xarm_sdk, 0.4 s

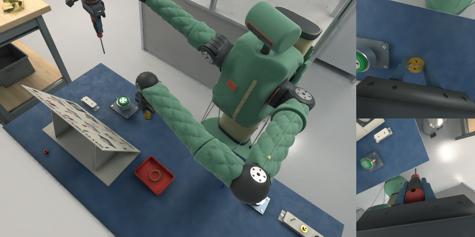R 551 -595 277, 0 0 -100, -4 -100 0, 32. L 589 -189 67, 0 0 -100, -12 99 0, 43. Base. Camera 936 283 900, -43 -36 -82, -73 68 8
right.set_servo_cartesian([550.9, -594.6, 276.7, 180.0, 0.1, -2.3])
right.set_gripper_position(244)
left.set_servo_cartesian([589.1, -188.9, 67.3, -179.9, 0.1, -172.8])
left.set_gripper_position(333)
base.move(0.0, 0.0, 0.0)

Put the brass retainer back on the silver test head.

right.set_servo_cartesian([550.9, -594.7, 276.9, 180.0, 0.1, -2.3])
right.set_gripper_position(0)
left.set_servo_cartesian([605.6, -245.1, 136.2, -179.9, 0.0, -172.8])
left.set_gripper_position(257)
